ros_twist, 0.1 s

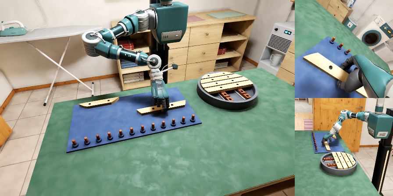R 507 -167 27, 0 -1 -100, 100 -1 0, 33, tips 15 21 125, 24 69 126, 7 70 126, -10 40 66, -22 39 59. Base. Camera 1127 -379 586, -78 17 -61, 24 97 -4

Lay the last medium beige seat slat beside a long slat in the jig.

twist: {linear: {x: 0.000, y: 0.000, z: 0.000}, angular: {x: 0.00, y: 0.00, z: 0.00}}
gripper: {position: 0.018}
thumb: {thumb_x: 0.009, thumb_y: 0.062, thumb_z: -0.027}
index: {index_x: -0.004, index_y: -0.027, index_z: -0.008}
middle: {middle_x: -0.010, middle_y: -0.028, middle_z: -0.007}
ring: {ring_x: 0.000, ring_y: 0.000, ring_z: -0.011}
little: {little_x: 0.006, little_y: 0.009, little_z: -0.003}
cmd_vel: {linear: {x: 0.000, y: 0.000}, angular: {z: 0.00}}
